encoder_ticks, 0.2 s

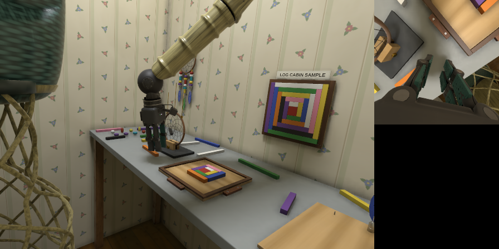R joints 104 27 31 134 -133 -52 18, 470 -144 68, 17 -5 -98, -96 -23 -16, 29. Torso joints 778. Camera -91 -620 289, 83 52 -18, 54 -84 8
3232,2358,2400,3575,535,1454,2251,29,778

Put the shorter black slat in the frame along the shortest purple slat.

3249,2255,2420,3536,617,1510,2142,29,777
